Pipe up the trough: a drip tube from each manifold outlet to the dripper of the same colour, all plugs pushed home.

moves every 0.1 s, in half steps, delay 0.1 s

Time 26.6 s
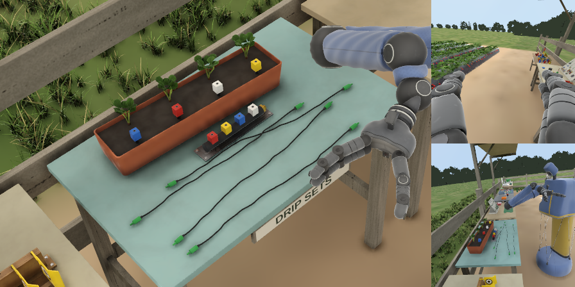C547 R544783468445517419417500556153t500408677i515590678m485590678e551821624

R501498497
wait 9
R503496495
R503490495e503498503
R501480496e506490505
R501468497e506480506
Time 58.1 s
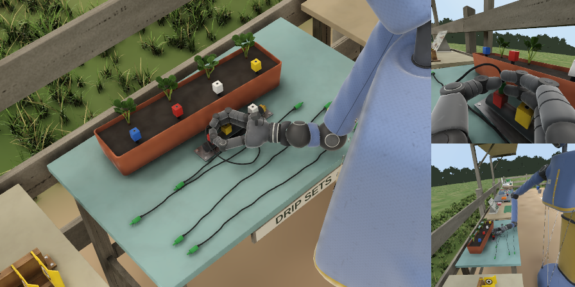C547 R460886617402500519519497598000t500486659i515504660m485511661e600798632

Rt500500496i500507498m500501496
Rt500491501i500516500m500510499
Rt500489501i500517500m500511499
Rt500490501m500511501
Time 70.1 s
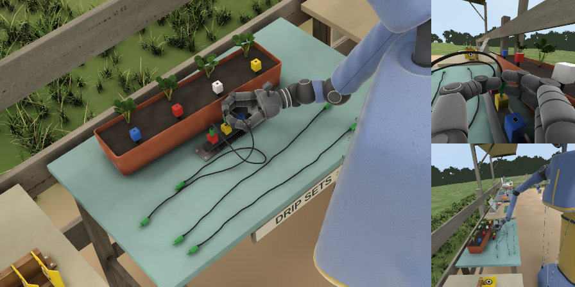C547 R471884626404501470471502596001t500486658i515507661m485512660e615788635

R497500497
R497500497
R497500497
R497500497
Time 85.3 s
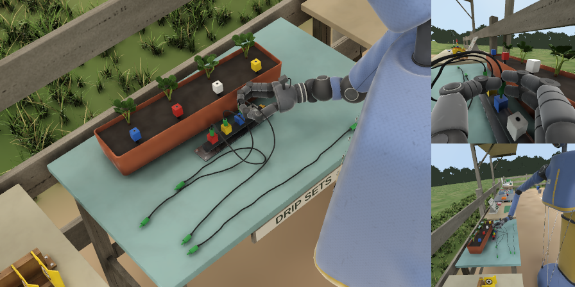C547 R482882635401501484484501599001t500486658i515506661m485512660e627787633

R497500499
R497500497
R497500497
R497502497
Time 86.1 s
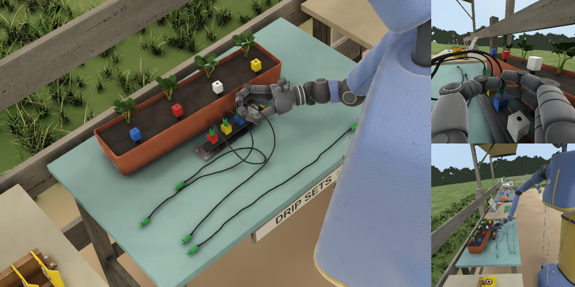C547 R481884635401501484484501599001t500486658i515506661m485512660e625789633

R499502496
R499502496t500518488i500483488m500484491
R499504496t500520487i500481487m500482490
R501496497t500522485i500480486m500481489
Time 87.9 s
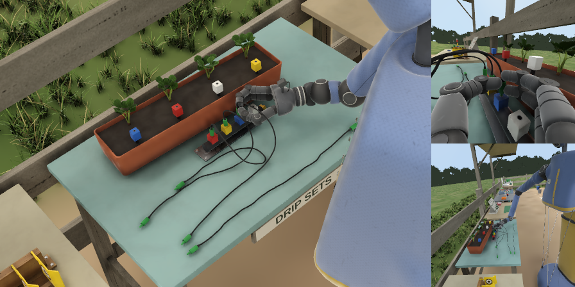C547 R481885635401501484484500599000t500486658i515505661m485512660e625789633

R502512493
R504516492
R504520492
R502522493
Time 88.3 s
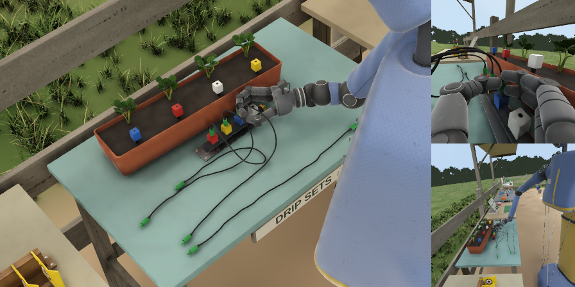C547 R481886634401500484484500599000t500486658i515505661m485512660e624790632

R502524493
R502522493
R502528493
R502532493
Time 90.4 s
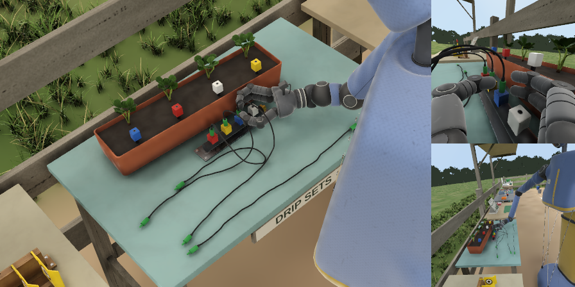C547 R482886635401500484484499599026t500475659i515523660m485524660e625791632

R550458505503496489500
R560446504505492477500e558392530
R566442498507488468500e566368529
R575454491508482460500
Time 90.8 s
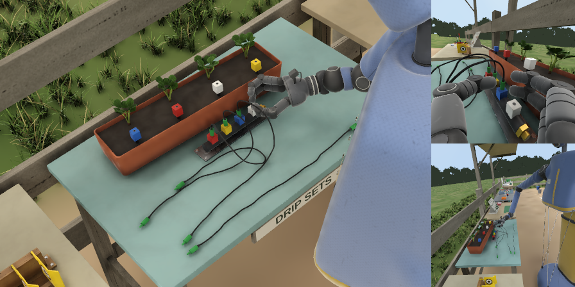C547 R491880636402508482482499598024t500476659i515523660m485523660e635777635

R589480484511480450500
R597500482516478445500
R595506480518476444500
R590508480520476443500
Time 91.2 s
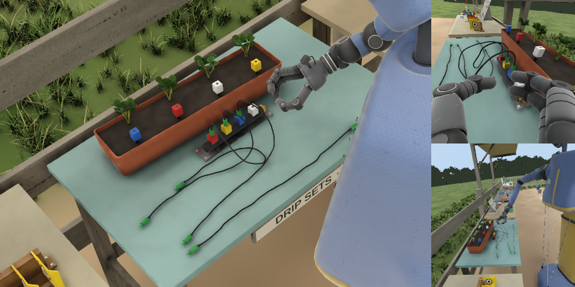C547 R512877633415545472468499595024t500476659i515523660m485523660e650751637

R590508480523474440500
R596510478529472438500
R603512476534472435500
R610514471538472433500
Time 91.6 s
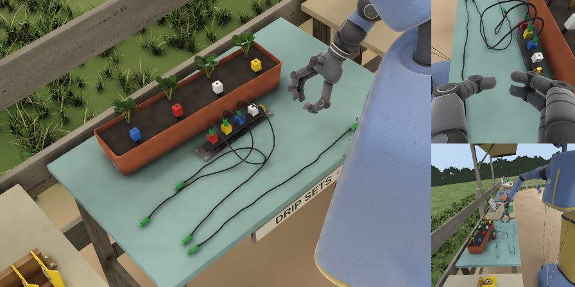C547 R532880629445579471452499588024t500476659i515523660m485523660e659739634

R615514472540472435500
R611526473538474442500
R601544474537476451500e456520520
R576560480528482464500
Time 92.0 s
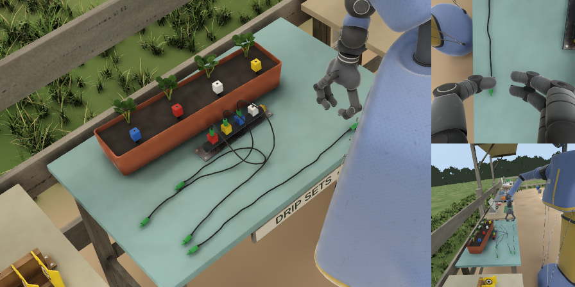C547 R557886624486598490437499577024t500476659i515523660m485523660e659737635

R543568489519488475500
R519562494510494486500
R505542496
R501520497501500497500
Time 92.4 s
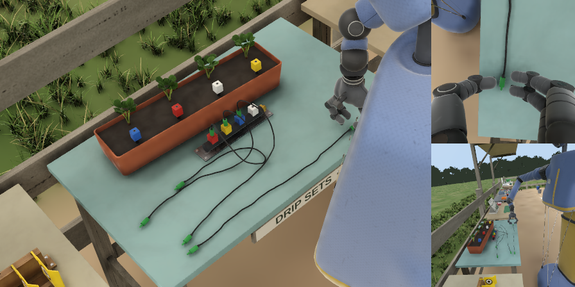C547 R565899623500600501431500572024t500476659i515523660m485523660e649744639

R501506497
hold
hold
R499498496
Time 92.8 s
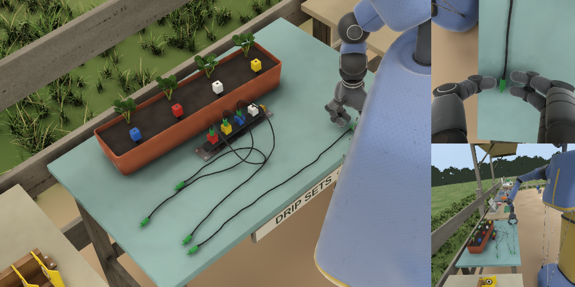C547 R565901623501600501431500572024t500476659i515523660m485523660e647745639

hold
hold
hold
R499498496
hold
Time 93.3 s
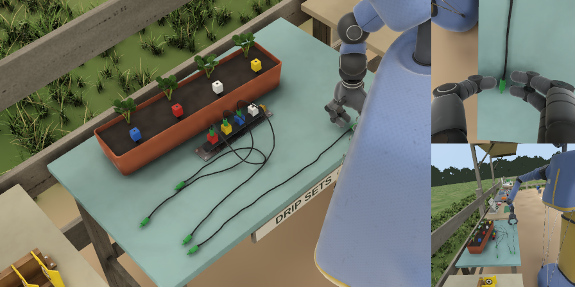C547 R565901623501600501431500572024t500476659i515523660m485523660e647745639

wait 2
R501500497
R501504497
R499506498
R500508500502502499500
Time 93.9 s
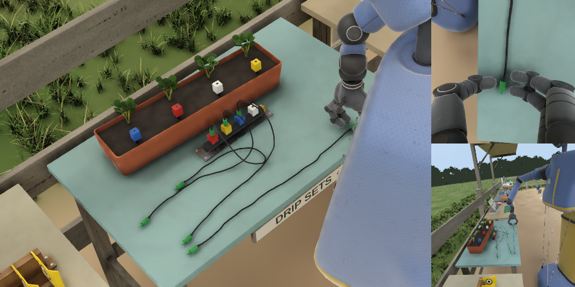C547 R565902623501600501431500572024t500476659i515523660m485523660e647746639

R500508500
R500508500
R502508499
R504508501
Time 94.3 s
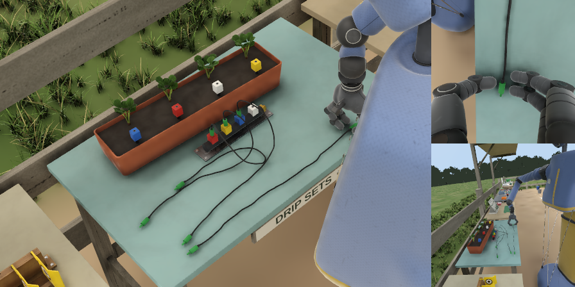C547 R565904623502600501431500573024t500476659i515523660m485523660e646747640

R504506501
R504506501
R501496497
R501496497
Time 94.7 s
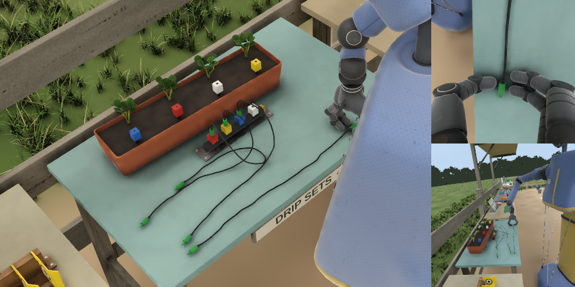C547 R565906623502600501432500573024t500476658i515522660m485523660e645747640

hold
hold
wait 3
R502498499t500504500i500495500m500495500
R502502499
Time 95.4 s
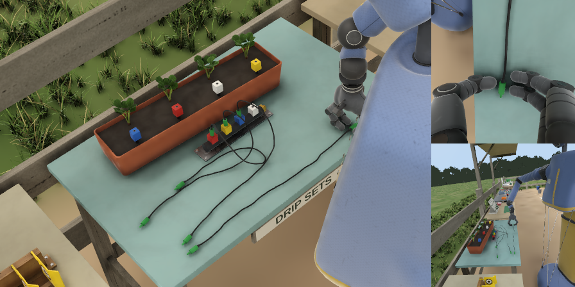C547 R566906624502600501431500573024t500476659i515522660m485523660e645747640

R501504497t500504500m500495500
R501504497t500503500i500496500m500495500
Ri500496501
Rt500503501i500496501m500495501
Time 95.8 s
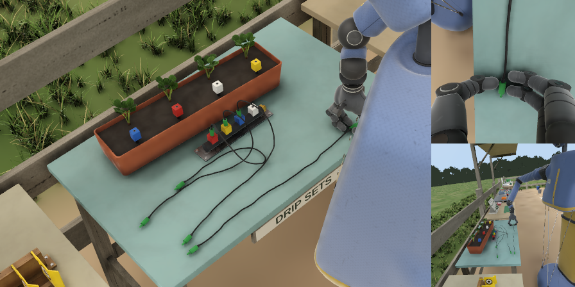C547 R566906624501600501432500573015t500480658i515518659m485517660e646747640

R501504497t500503501i500496501m500496501
Rt500503501i500496501m500495500
Rt500498501i500496501m500501500
Ri500495500m500501500
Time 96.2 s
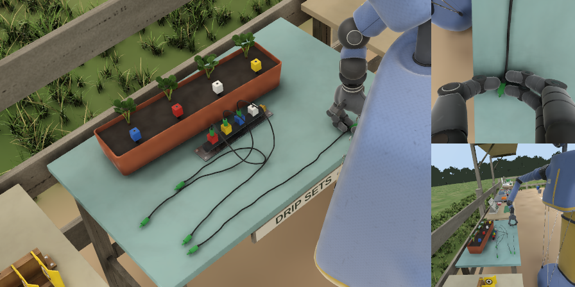C547 R566906624501600501432500573007t500483658i515513660m485513660e646747640

R501504497
Ri500496500
Ri500496501
Ri500496501
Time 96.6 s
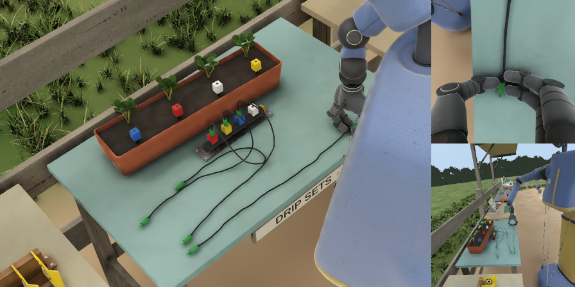C547 R566906624501600501432500573007t500482658i515510659m485513660e646747640

Ri500496500
Ri500495500
hold
Ri500495500
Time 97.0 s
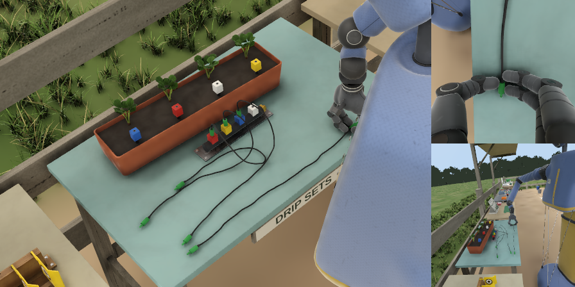C547 R565906624501600501432500573007t500482658i515507660m485514660e646747640

Rt500503500i500499500m500499500
Rt500505498i500498498m500496498
Rt500508497i500496497m500494497
R503504495t500508497i500495497
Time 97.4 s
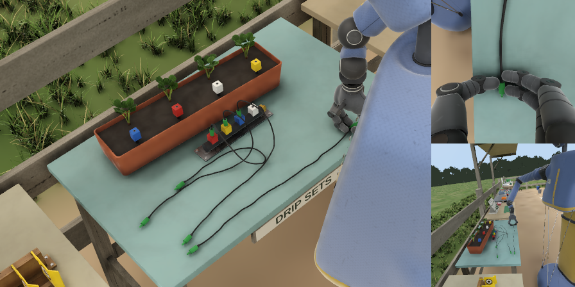C547 R566906624501600501432500573006t500482658i515507660m485514660e646747640

hold
hold
Ri500494498m500494498
R503500495
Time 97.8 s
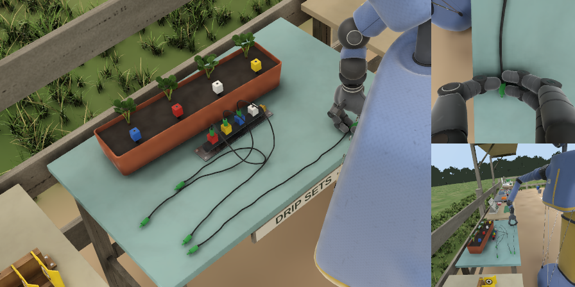C547 R566906624501600501432500573004t500484658i515507659m485513660e646747640

R503492495
R503476495500500500500
R501448497497500505500t500507497m500493497
R500422500490500509500t500505498i500495498m500495498
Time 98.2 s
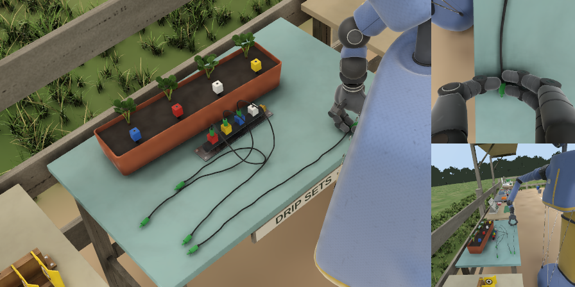C547 R566904624501600501432500573004t500484658i515507660m485513660e647747639

R502396499481500519500m500494498
R497384503471500528500m500494497
R473386515462500539500t500506497i500494497m500493497
R440406530454500546500t500507496i500493496m500493496
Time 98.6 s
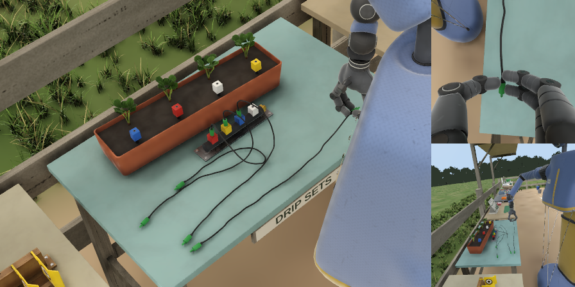C547 R566888624492599492432500573004t500484658i515507661m485513661e663735633

R408434542452506553500t500508496
R393462547452516555500i500493496m500493496
R401476544458526553500
R411480537463532549500
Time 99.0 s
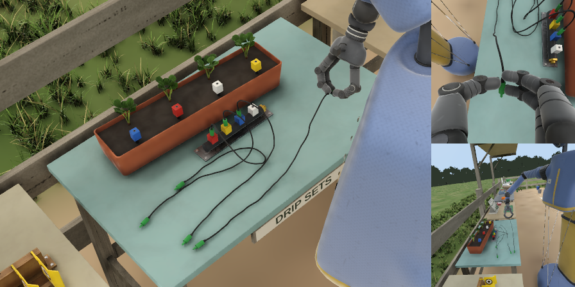C547 R548871630456581462435501576003t500484658i515507661m485513661e667732630

R427482527470536545500
R435486521478536543500
R437488520482538541500
R434494517486538540500
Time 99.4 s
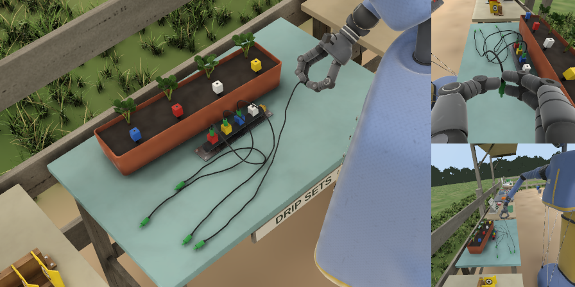C547 R531867638426554460454503589003t500484658i515507661m485513661e664736632

R431504515487540540500e446564521
R424512512490542541500
R420522506492542540500
R420536498494540540500
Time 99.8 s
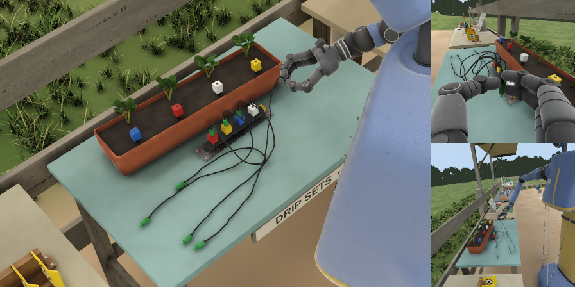C547 R518867641408532476475502597003t500485658i515506661m485513661e655747636

R421544496496536535500
R427546496498528526500
R440540496499518517500
R459530496
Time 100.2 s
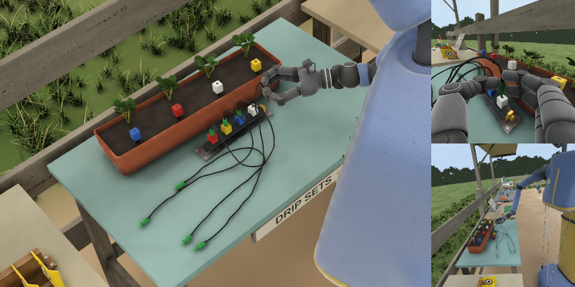C547 R499875643400507500501503600003t500484658i515507661m485513661e639772636

R476518497t500507497
Rt500505498i500495497m500494497
R497500497
hold
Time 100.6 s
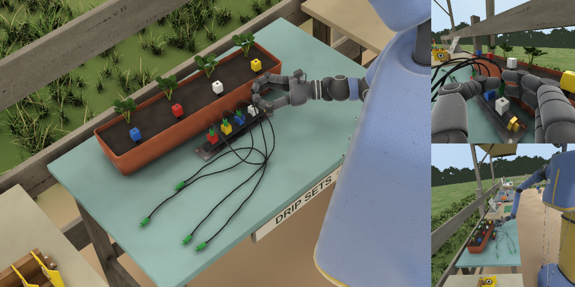C547 R493879643400503504504504600003t500484658i515506661m485513661e633780635

hold
hold
R501498497t500509496i500492496m500492496
R501502497503500501500t500514492i500488493m500488493
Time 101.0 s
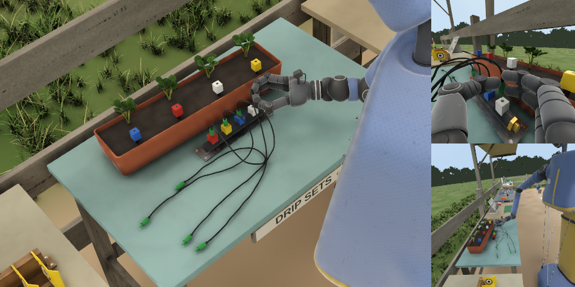C547 R493879643400503504504504600003t500484659i515506661m485513661e633780635

R499506498503502503500t500517490i500486491m500485492
R499506498503502503500i500485491
R499506498503500503500t500514491i500486491m500486492
R499506498505500503500t500515491
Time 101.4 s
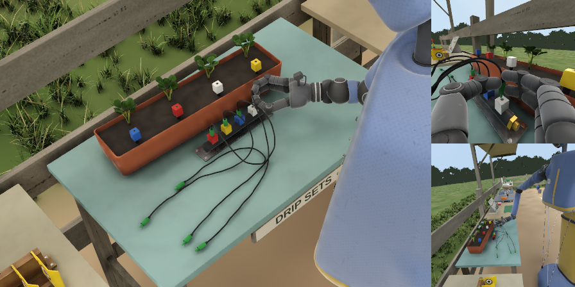C547 R493881643400501505505502600001t500486658i515506661m485512661e632782634

R499506496i500486491m500485492e482516497
R499504498t500516490
R497502499
R495500497
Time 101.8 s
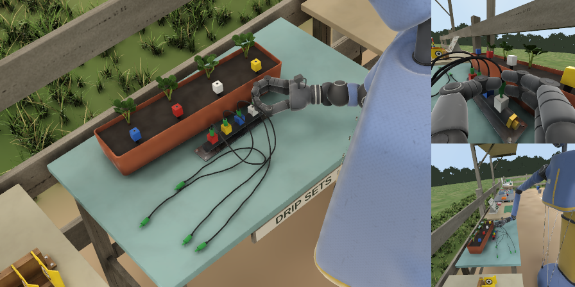C547 R493882643400500505505500600001t500486658i515506661m485512661e629784634

R495500497
hold
R497500497
R495500497
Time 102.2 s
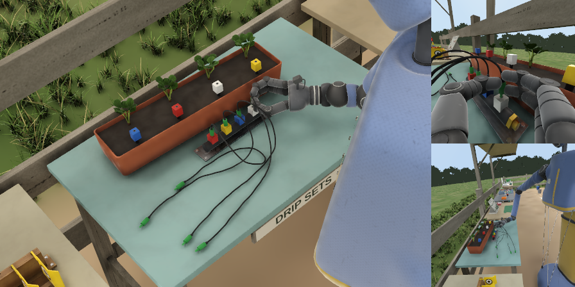C547 R492883643400500505505500600001t500486658i515506661m485512661e629785633

hold
R499500498
R499502498
R499502496t500518488i500483489m500482489
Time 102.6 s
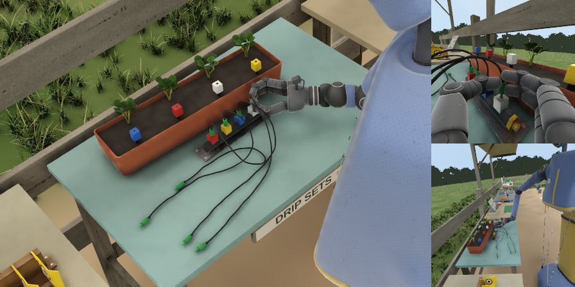C547 R491884644400500505505500600001t500486658i515506661m485513661e628786633

R501502496t500520487i500482488m500481489
R499496498t500521486i500481487m500480488
R499496498
Rt500521485i500480486m500479487
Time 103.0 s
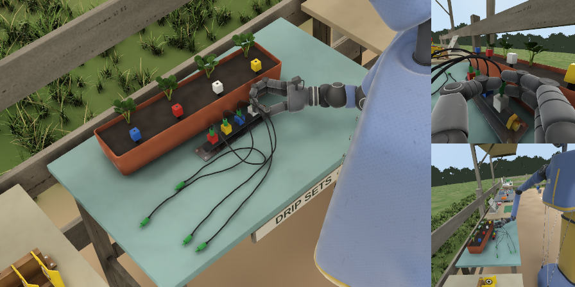C547 R491884644400500505505500600000t500486658i515505661m485512661e628786633

Rt500522485
hold
hold
hold
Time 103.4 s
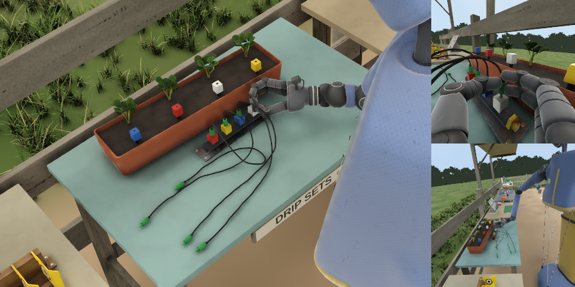C547 R491884644400500505505500600000t500487658i515505661m485512661e628786633

hold
R501498496
R503500495
R505502494
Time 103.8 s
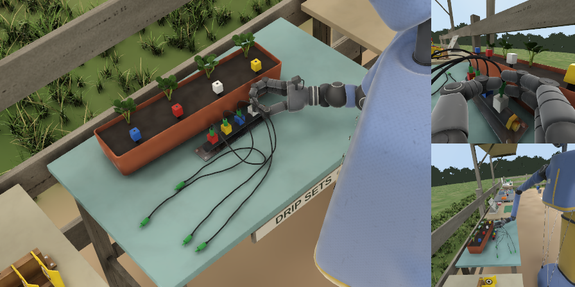C547 R491884644400500505505500600000t500487658i515505661m485512661e628786633

R505504494
hold
R505504494
R505508494500500500500
